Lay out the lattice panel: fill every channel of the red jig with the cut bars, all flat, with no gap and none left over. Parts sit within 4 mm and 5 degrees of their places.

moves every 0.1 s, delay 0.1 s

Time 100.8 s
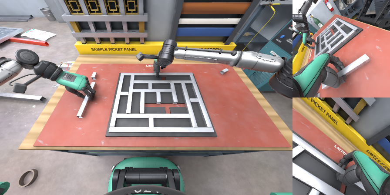C557 R516600355501600500498500600016t515532624i523563625m506563625r490543556l478542551e587537285 L427600314500600501400500503016t515468624i523437625m507437625r490460559l479460554e377552239 E500541

R500499500t500503500i500499500m500498500 L500491500r500499498l500499498
Rt500499500i500501500m500501500 L501483501500499500500
R500498500t500499500i500501500m500501500 L508475503500496500500
R500497500t500498500i500502500m500502500 L517472505500492500500m499506498r499499499l500499499
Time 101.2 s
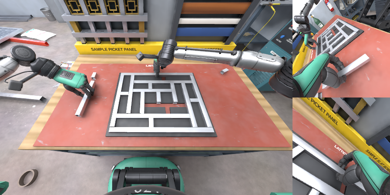C557 R516600355501600500498500600019t515530624i523565625m507564625r490543556l478542551e587537285 L429593315500600501400500500016t515468624i523437625m507437625r490459557l479459552e377551240 E500541

R500491500t500498500i500503500m500502500 L528477508500487500500
R502485500t500496500i500504500m500504500e502490499 L536485510500483500500
R510478500500499500500t500496500i500502500m500504500r500499502l500499501 L541493510500480500500r500499499l500499499
R521475501500498500500i500501500r500498504l501497503 L542497509500480500500
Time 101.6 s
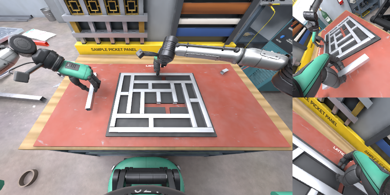C556 R517595356501600501497499600026t515527624i523568625m507568625r490543556l478542551e589534284 L441589318500600501402500480016t515468624i523437625m506437625r490458556l478458551e379553243 E500541

R536479502500496500500t500498500i500501500r500499503l500499504 L542500507500480499500
R548486504500494500500r500499506l500499503 L542499506501480499500
R555493504500493500500l501499505e536496474 L542499504501480500500
R556497504500493500500r500499504e533497473 L542499501500480500500e511508517
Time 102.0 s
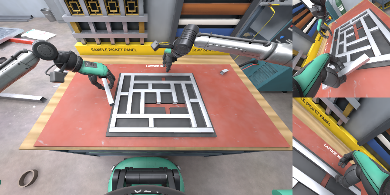C556 R535589357501600501490499600029t514525624i524569625m507569625r490541563l478540556e601532276 L457589321500600501411500454016t515468624i523437625m506437625r490458556l478458551e382557249 E500541

R556499504500493500500l501500504e529499473 L541499500500480500500
R556500504499493501500r500500502l500500502e525501474 L541499499500480500500
R557500504499493501500e522501475 L541499497500480500500
R557500505500493500500e519501477 L541500495500480500500
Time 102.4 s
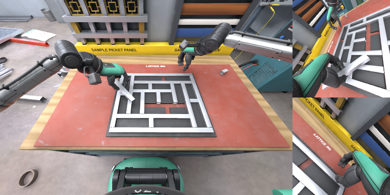C556 R557589358500600500480500598029t514525624i524569625m507569625r490540565l479539559e612532266 L474589321500600500427500432016t515468624i523437625m506437625r490458556l478458551e389562257 E500541

R556499505500493500500e516501479 L541499493500480500500
R556499504500493500500e513502481 L542499492500480500500
R556499504500494500500e510502484 L542498490501480499500
R556500504500493500500 L541498488501480499500
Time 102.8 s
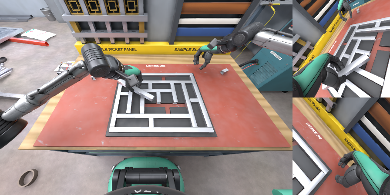C556 R580589360500600500472500596029t514525624i524569625m507569625r490540566l479539560e617533258 L490588318500600500448500414016t515468624i523437625m506437625r490458556l478458551e402568267 E500541

R556501504500493500500 L541500486500480500500t499490497r500499500
R557500504500493500500 L541499485500480500500
R556501504500493500500 L542500483500480500500
R555502504501493500500 L541501482500480500500
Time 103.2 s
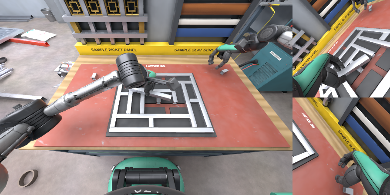C556 R602589361500600500463500593029t514525624i524569625m507569625r490540566l479539560e618535257 L507589312500600500474500403016t514468624i523437625m506437625r490457556l478458551e422573275 E500541

R549506504501494499500 L539505481500481500500e552503513
R541510503500495499500 L535509482500483500500e543495512
R527512502500496499500 L524513487500488501500e527490511
R515511501 L514512492500493500500e513490508
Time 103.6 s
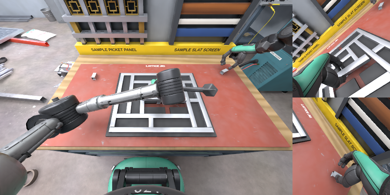C556 R619593362500600501456499590029t514525624i524569625m507569625r490540566l479539560e615538261 L520592305500600500497500400016t514468624i523437625m506437625r490457556l478458551e439572280 E500541

R506507500500499500500 L505508496e503494504
hold
L500500500
hold
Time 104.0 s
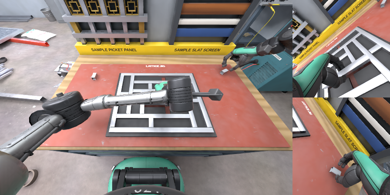C556 R621595363500600500455499589029t514525624i524569625m507569625r490540566l479539560e615539262 L522594304500600500499500400016t514468624i523437625m506437625r490457556l478458551e440571281 E500541

R500500500
R500503500 L500501500500500501500
R499507500 L500503500e501496503
R499511500 L500506500500499502500e500493504
R500513500 L500508500e498493504
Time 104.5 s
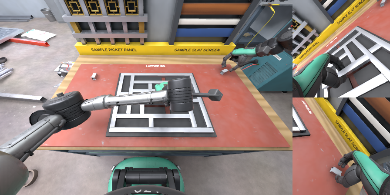C556 R621596363500600501455499589029t514525624i524569625m507569625r490540566l479539560e614539262 L522595304499600500499500400016t514468624i523437625m506437625r490457556l478458551e440569282 E500541

R500512500t501505500i500496500m500494500 L500508500e497496502
R500509500t501510500i500490500m500490500 L499508501e496500501
R500504500t501503499i500499500m500499499 L499508501
R500502500t501507498i500498499m500497498r500500499l500500498 L500509500
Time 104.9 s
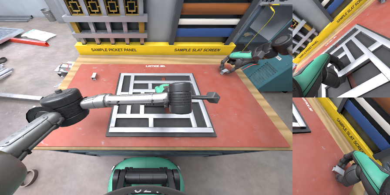C556 R621601363500600501455499589018t515530624i524563625m507563626r490540566l479539560e614541263 L522599305498600500500500400016t514468624i523437625m506437625r490457556l478458551e439569282 E500541

Rt501511497i499497499m499496498r500500497l501500497 L500507500
Rt501512497i499495499 L500504500t501490497m500507497
Rr500500497l501501497
Ri500494498m500494498r500500497
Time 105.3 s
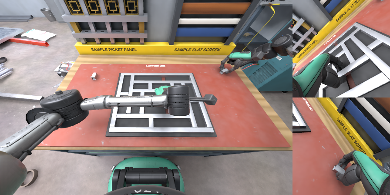C556 R621601363500600501455499589016t516533623i523564625m506563625r491540563l479539557e614541263 L522601305498600500500500400016t514468624i523437625m506437625r490457556l478458551e439569282 E500541

Rl500500498
R500498499r500500497l500500498 Lt501492498i500503500m500505498
R500491499 Lt500497500i500501500m500502500
R498482499t500510497i499495499r499500497l500501498e504490497 L500499500t500501500i500499500m500499500
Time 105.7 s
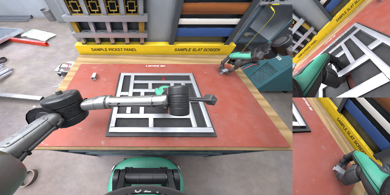C556 R621600362500600500455500589015t516533624i524563625m506563625r491540559l479540554e614541262 L522601305498600500500500400016t514468624i523437625m506437625r490457556l478458551e439569282 E500541

R491475494500497500500e508486491 Lt500501500i500498500
R481472487500493500500 L500497500t500502500i500498500m500498500
R468477477500489500500r500501499l500501499 L500491499t500502500i500497500m500497500
R457485470500485500500 L498483500500501500500t500503500i500497500m500496500
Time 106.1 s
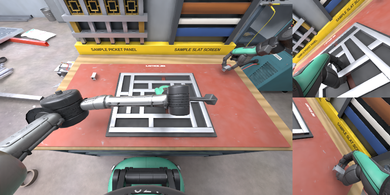C557 R616591359500600501450499587016t515533624i524564625m506563625r490540558l479540552e618536256 L522600305498600500500500400020t514470624i524435625m506435625r490457556l478458551e439569282 E500541

R451494466500483500500 L490476504500505500500t500504500i500498500r500501502l500501501e486480509
R449498465500482500500r500501499l500501499 L480473510500509499500i500498500m500498500r500503503l501503503e471473510
R449500464499482501500 L467479517500514499500t501503500r500502506l500501504e453477502
R448500464499481501500 L458488520500519500500m500499500r500501504l500501503e442486490
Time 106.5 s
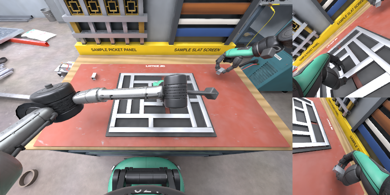C556 R596589346501600501432500573016t515533624i524564625m506563625r490541557l478542551e623535247 L517591307499600500492500400027t514474624i524432625m506432625r490459558l478460553e429561285 E500541

R449500464499482501500r500502499 L453495523500521500500l501501506e438494480
R449500464500482500500 L453498523500521500500i500499500r500500502e441495473
R449501464499482500500 L453501523499521500500r500500502e445493470
R449500465499481501500 L453499523500522500500r500500502e450487470
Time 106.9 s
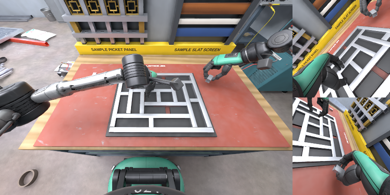C556 R576589332501600501416500554016t515533624i524564625m506563625r490543556l478542551e625534242 L499589316499600501464500407029t515475624i524431625m506431625r490460563l479461559e406558275 E500541

R449501465499481501500 L453501522500521499500r500500502e456486470
R449500465500482501500 L453500523500521499500r500500502
R449499465500482500500 L453499523500521500500r500500502
R450500465499482500500 L453500523500522500500
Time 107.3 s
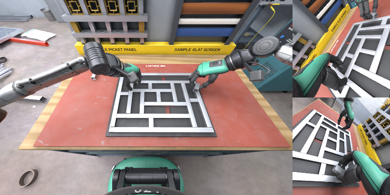C557 R556589318500600501405500531016t515533624i524564625m506563625r490543556l478542551e624535244 L480589325499600501438500421030t515476624i524431625m506431625r490460565l479461559e390552264 E500541

R450501465499482500500 L454500523500522500500
R451502466499483501500e492501519 L454501523499522500500
R456505469500484501500 L454500522500522500500
R463508474500487501500 L454500522500522500500
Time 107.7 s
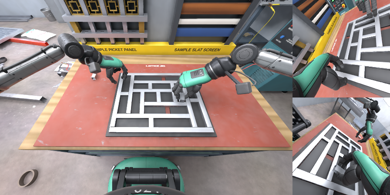C556 R536590305500600500400500507016t515533624i524564625m506563625r490543556l478542551e621536251 L461589334499600500418500443030t515476624i524431625m506431625r490460566l479461559e386550259 E500541

R474511482500491500500 L454500522500522500500
R484511489500495500500 L454500522500522500500
R493508496 L454501522500522500500
R498503498500499501500 L454501523500521500500
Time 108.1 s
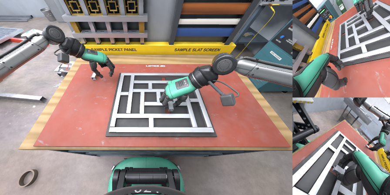C557 R526594298501600501400501495016t515533624i524564625m506563625r490543556l478542551e618538256 L443589343500600501405500469030t515476624i524431625m506431625r490460566l479461559e389550263 E500541

L456505522500520500500
L461508519500518501500
R501500500 L473511513500513501500
L484512507501508501500
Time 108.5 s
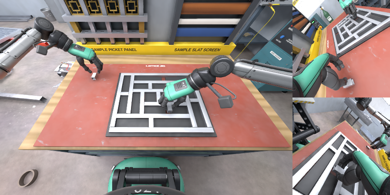C557 R526594298500600501400500495016t515533624i524564625m506563625r490543556l478542551e619538256 L426591352501600500400501495030t515476624i524431625m506431625r490460566l479461559e397549273 E500541

L493508503
L497503501500501501500
hold
hold
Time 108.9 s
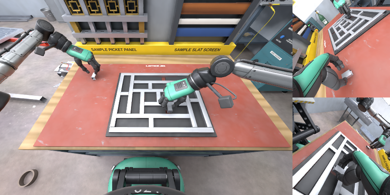C556 R526594298500600501400500495016t515533624i524564625m506563625r490543556l478542551e619538256 L423594353501600501400501500030t515476624i524431625m506431625r490460566l479461559e399549274 E500541

R500502500500501500500 L499505499
R500504500500502500500 L499510499
R500507499 L499513500500499500500
R499508500 L500512501t500498500i500501500m500502500
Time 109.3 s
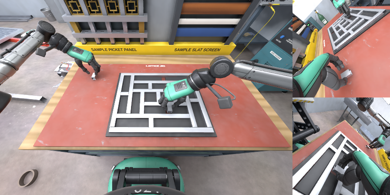C556 R526596298500600501400500497016t515533624i524564625m506563625r490543556l478542551e619538255 L423597353500600501400500500030t515476624i524431625m506431625r490460566l479461559e399550274 E500541

R500508500 L500510500t500492500i500506500m500508500
R500508500 L500507500t500489500i500510500m500511500
R500509500 Lt500496500i500509500m500505500
R500509500 Lt500502500i500501501m500499500
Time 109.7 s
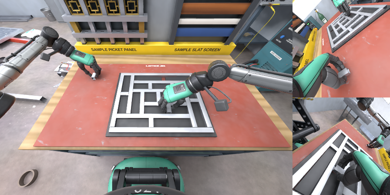C557 R526599298500600501400500497016t515533624i524564625m506563625r490543556l478542551e618540256 L423600353500600501400500499017t515469625i524437625m506438626r490460566l479461559e400551274 E500541

R500506500 Lt500495499i500499500m500502499
Lt501488497i499501499m500505498r500500497l500500498
Lt501485496i499504498m500507498
Lt501488496i499505498r500500497l501500497
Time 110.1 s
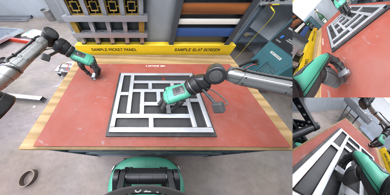C556 R526601298500600501400500497016t515532624i524563625m506563625r490543556l478542551e618540256 L423600353500600501400500499016t515468624i524437625m506438625r490460564l479461558e400551274 E500541

Lt501488496i499507498m499508497r500500497
Rt500505499i500498499m500497499 L500495500l501499497
R500500500t500499500i500499500m500499500 L500487499r500500497e496492500
R500499500i500501500m500501500 L506478499
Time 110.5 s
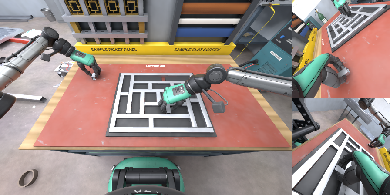C556 R526601298500600501400500497016t515532624i524564625m506563625r490543556l478542551e618540256 L423599353500600501400500499015t515468624i523437625m506439625r490460561l480461555e399550274 E500541

R500498499t500498500i500502500m500502500 L516473499r500500497l500500498
R500495499t500498500i500503500m500503500 L533475498500501500500
R500489500t500498500i500503500m500503500 L547482498
R504481500t500495500i500504500m500505500r500498504l500498503 L558490497500501500500r499499498l500499498
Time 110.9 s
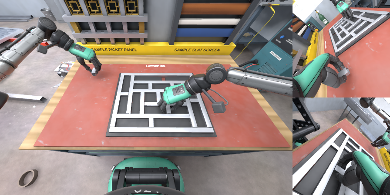C556 R526600298500600501400500497021t515530624i524566625m506566625r490543556l478542551e618540256 L432590353500600501400500500015t515468624i523437625m506439625r491460558l479460553e399549274 E500541

R511474500t500495500l500499503 L561496496500501500500
R524470499r500498507l501498506 L561498496e514503510
R536470499t500497500r500500504l501499503 L561499496500501499500r500498499l500499499e517502511
R546472499r500500504l500500503 L562499496e521502513
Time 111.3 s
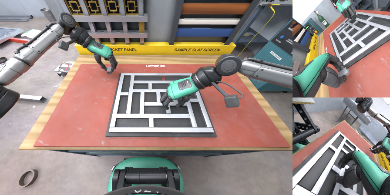C557 R532590298500600501400500497030t515525624i524570625m507570625r490541561l478540555e622536248 L456588351500600501400500501015t515468624i523437625m506439625r490459556l479459551e405550278 E500541

R550475499l500500502 L562499496500501499500e524503514
R551476499r500500502 L561500496500501500500e527502514
R550477499r500500502 L560500497501501500500e529501514
R550477499l500500501 L561499497501501500500
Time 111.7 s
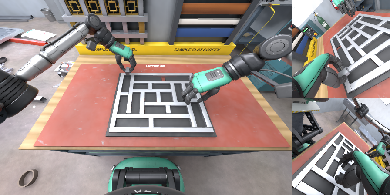C556 R554578297499600501400499497031t515523624i524570625m507570625r490541565l478540558e627532234 L483588350500600500400500503015t515468624i523437625m506439625r490457556l478458551e416551284 E500541

R551477499r500499501 L561499496
R549480499499500499500 L561500496500501499500
R544484500 L560501496
R535489500l501499501 L557504497500502500500
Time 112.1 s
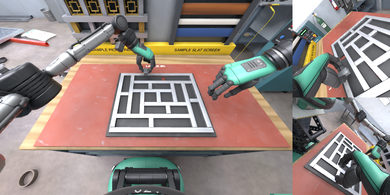C556 R571571297500600501400500497031t515523624i524570625m507570625r490540566l478540559e628531225 L505589349500600500400500504015t515468624i523437625m506439625r490457556l478458551e432551289 E500541

R525492500 L550507497t500488496e539496505
R515496500 L538511497501501500500e529498503
R506498500 L523512498
L510510500
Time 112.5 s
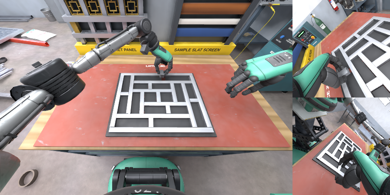C557 R580568296500600501400500497031t515523624i524570625m507570625r490540566l479539560e628530223 L523592347500600500400500506015t515469624i523438625m506439625r490457556l478458551e444550290 E500541

L503505500
hold
hold
hold
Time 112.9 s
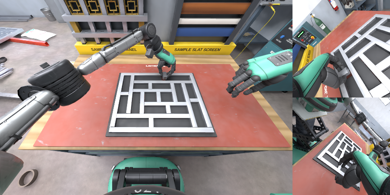C557 R580568296500600500400500497031t515523624i524570625m507570625r490540566l479539560e628530223 L525594347500600501400500506015t515469624i523438625m506439625r490457556l478458551e445550290 E500541

R500500500
hold
L500501500
L500503500500499500500
L500506500
L500508500
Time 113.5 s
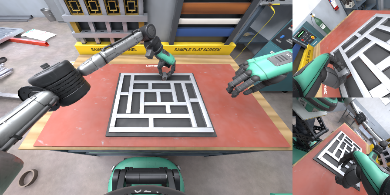C557 R581568296500600500400500497031t515523624i524570625m507570625r490540566l479539560e628530223 L525595348500600501400500505015t515469624i523438625m506439625r490457556l478458551e445551290 E500541

L500509500
L500508499
L500509499
L500509499
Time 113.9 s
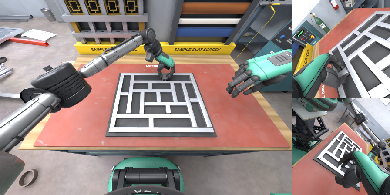C557 R580568296500600500400500497031t515523624i524570625m507570625r490540566l479539560e628530223 L525599347500600501400500505015t515469624i523438625m506439625r490457556l478458551e446553289 E500541

L500506500
L500502500
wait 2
L499500500t500494499i500503499m500503499
L499499500t501500500i500500501m500501500
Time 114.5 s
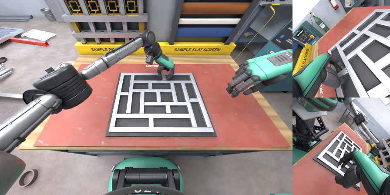C557 R581568297500600500400500497031t515523624i524570625m507570625r490540566l479539560e628530223 L525600348500600501400500505015t515469624i523438625m506439625r490457556l478458551e446553289 E500541

Lt500501500i500499500m500499500
L500497500t500501500i500498500m500498500
L500492500t500502500i500497500m500498500
L499485500t500502500i500497500m500497500
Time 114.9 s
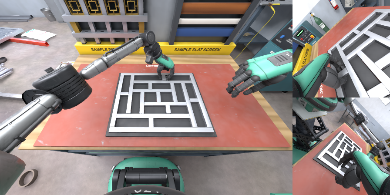C557 R580568296500600500400500497031t515523624i524570625m507570625r490540566l479539560e628530223 L525600347500600501400500505019t515471624i523436625m506437625r490457556l478458551e446553289 E500541

L492478498t500505500i500495500m500493500r500500503l500500502
L483473496r500501504l500501503
L470472493i500497500r500502507l501502506
L458475490t500502500l500501503e456495496
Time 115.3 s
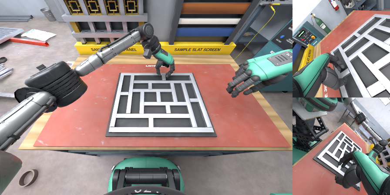C557 R580568296500600500400500497031t515523624i524570625m507570625r490540566l479539560e628530223 L520591346500600501400500505030t515475624i523431625m506430625r490458559l478459553e438551290 E500541

L451480488i500499500r500500504e451496492
L449483488r500500502l500500502e453497488
L449484488r500500502l500500502e456498486
L449484487
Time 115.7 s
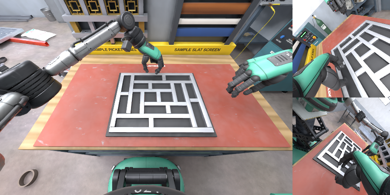C556 R581568297500600500400500497031t515523624i524570625m507570625r490540566l479539560e628530223 L502583342500600501400500504032t515476624i523430625m506430626r490459564l478460557e419550286 E500541

L449483488r500500502l500500502
L449483488
L449483488
L449484487l501501501
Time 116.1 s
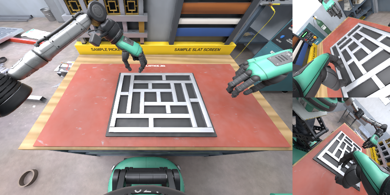C557 R581568296500600500400500497031t515523624i524570625m507570625r490540566l479539560e628530223 L481576337500600501400500505032t515477624i523430625m506430626r490459566l478460559e404548278 E500541

L449484488r500501500e469491477
L449486488e471490476
L453487489
L460491490
